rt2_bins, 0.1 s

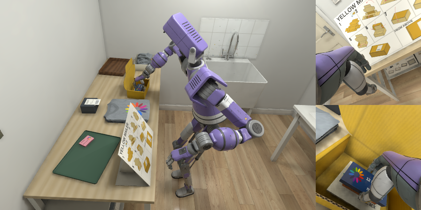R 364 -525 849, 0 0 -100, 94 -33 0, 53, tips 15 11 124, 21 79 125, 4 79 125, -12 79 122. L 251 401 923, 9 0 -100, -99 9 -9, 41, tips 15 -19 124, 21 -75 125, 4 -75 125, -12 -75 122. Base. Camera 479 1011 1796, -15 -79 -60, -98 17 3

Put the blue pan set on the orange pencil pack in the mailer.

0 129 128 127 128 128 128 154 128 128 128 128 128 128 128 128 128 128 128 128 128 128 128 128 128 128 147 128 128 128 128 128 128 128 128 128 128 128 128 128 128 128
